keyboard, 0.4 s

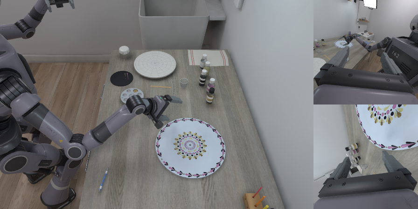R 68 778 669, 71 58 40, -51 81 -27, 94. L -450 505 1075, 43 7 -90, -90 -5 -43, 94. Camera 882, 0 74 67, 100 0 0

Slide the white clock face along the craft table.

R> d62 r1 s68 e10
